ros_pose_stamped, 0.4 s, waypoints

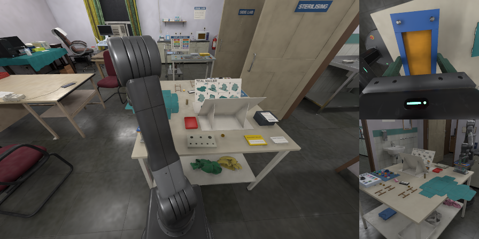R 501 132 131, 0 0 -100, 99 -16 0, 85. Base. Head -4 40. Camera -84 -5 674, 76 -5 -64, -7 -100 0
pose: {position: {x: 0.5008, y: 0.1316, z: 0.1313}, orientation: {x: -0.760, y: -0.650, z: -0.002, w: 0.000}}
gripper: {position: 0.0851}
base: {forward: 0.0000, left: 0.0000, turn_left: 0.000}
head: {pan: -0.070, tilt: 0.700}

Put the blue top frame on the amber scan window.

pose: {position: {x: 0.5007, y: 0.1310, z: 0.1359}, orientation: {x: -0.760, y: -0.650, z: -0.001, w: 0.001}}
gripper: {position: 0.0961}
base: {forward: 0.0001, left: 0.0001, turn_left: 0.000}
head: {pan: -0.068, tilt: 0.699}
